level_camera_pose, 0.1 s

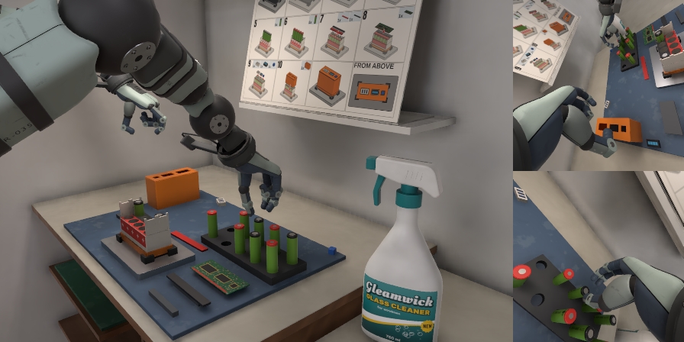R -2 283 736, 0 100 0, 78 0 62, 23, tips 12 21 105, 20 57 105, 6 57 105, -8 34 55. L -256 192 966, 0 100 0, -98 0 17, 31, tips 12 -9 91, 13 -70 92, 5 -37 62, -8 -34 55. Base. Camera 378, -1 28 96, 100 2 0
R500571434500600500578500562023t500500500i500500500m500500500r500500500 L436548491500600500402500517031t500500500i500500500m500500500r500500500 B500500500

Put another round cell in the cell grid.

R500574434500600501579500562023t500501500m500499500
